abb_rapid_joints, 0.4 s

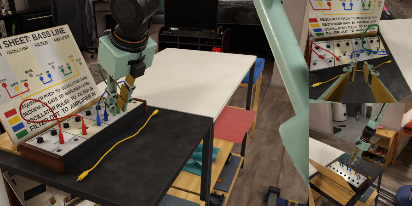R joints -41 39 119 -49 -8 24, 620 563 940, 27 38 -88, 91 -40 11, 25. Torso joints 155. Camera -61 94 1298, 82 42 -40, 45 -90 -2
MoveAbsJ [-41.1,39.1,119.1,-49.1,-8.3,23.9], vmax, fine, tool0;
g_MoveTo 24.8;
Set_torso [154.9];

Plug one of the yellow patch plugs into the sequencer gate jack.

MoveAbsJ [-42.6,38.6,118.6,-42.0,-4.1,20.5], vmax, fine, tool0;
